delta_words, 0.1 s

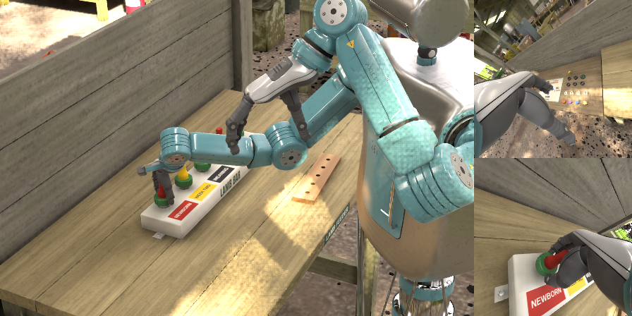R -208 1015 1642, 0 100 1, -31 0 95, 35, tips 5 22 123, 24 73 125, 6 71 125. L 38 557 1066, 0 100 0, 97 0 25, 96, tips 15 12 123, 21 -106 124, 4 -106 125. Base. Camera 1087, -1 48 87, 100 2 0

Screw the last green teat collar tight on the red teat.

R left 3 up 3 near 2 ccw 2 close 2t500499500i500501500m500501500 L left 1 tipaway 0 B500500500
